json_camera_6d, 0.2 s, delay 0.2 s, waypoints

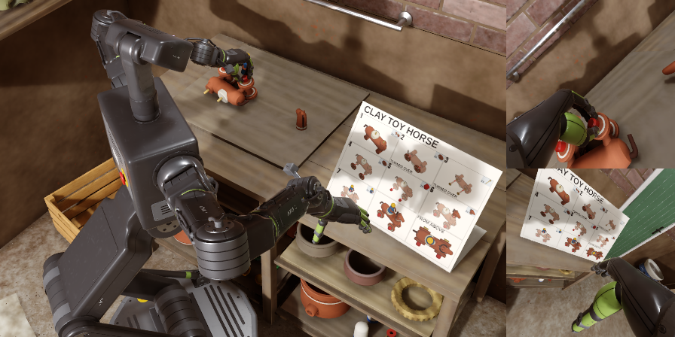R 203 149 1504, 3 72 70, 91 -31 28, 96, tips 15 -12 123, 21 106 124, 4 106 125, -13 107 122, -28 104 102. L -28 -307 2107, 23 55 80, -72 65 -25, 12, tips 15 -32 124, 24 -57 125, 6 -59 126, -10 -43 56, -22 -42 51. Base. Camera 1359, -3 -72 -70
{"right": {"position": [0.203, 0.149, 1.504], "rotation": [-0.414, -0.627, 0.660, 0.910, -0.309, 0.278], "gripper": 0.096, "thumb": [0.015, -0.012, 0.123], "index": [0.021, 0.106, 0.124], "middle": [0.004, 0.106, 0.125], "ring": [-0.013, 0.107, 0.122], "little": [-0.028, 0.104, 0.102]}, "left": {"position": [-0.028, -0.307, 2.107], "rotation": [0.659, 0.518, -0.545, -0.717, 0.652, -0.248], "gripper": 0.012, "thumb": [0.015, -0.032, 0.124], "index": [0.024, -0.057, 0.125], "middle": [0.006, -0.059, 0.126], "ring": [-0.010, -0.043, 0.056], "little": [-0.022, -0.042, 0.051]}, "base": [0.000, 0.000, 0.000]}

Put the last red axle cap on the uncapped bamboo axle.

{"right": {"position": [0.203, 0.148, 1.505], "rotation": [-0.414, -0.627, 0.660, 0.910, -0.308, 0.278], "gripper": 0.096, "thumb": [0.015, -0.012, 0.123], "index": [0.021, 0.106, 0.124], "middle": [0.004, 0.106, 0.125], "ring": [-0.013, 0.107, 0.122], "little": [-0.028, 0.104, 0.102]}, "left": {"position": [-0.028, -0.307, 2.107], "rotation": [0.649, 0.525, -0.551, -0.727, 0.641, -0.246], "gripper": 0.015, "thumb": [0.015, -0.029, 0.124], "index": [0.024, -0.061, 0.125], "middle": [0.006, -0.063, 0.126], "ring": [-0.011, -0.043, 0.056], "little": [-0.021, -0.041, 0.051]}, "base": [0.000, 0.000, 0.000]}
